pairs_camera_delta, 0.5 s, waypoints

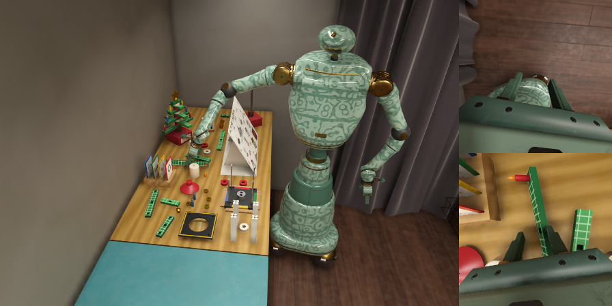R -243 46 1939, -42 73 53, 8 -56 83, 46. L 840 279 2033, 19 82 54, -27 58 -77, 54. Base. Camera 1954, 0 -83 -56

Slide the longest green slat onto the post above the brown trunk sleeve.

R: position x=+1 y=-4 z=+17 rotation rx=-0.1 ry=+0.0 rz=-0.1 grip=-1 | L: position x=+0 y=+0 z=+0 | base forward=+0 left=+0 turn_left=+0.0
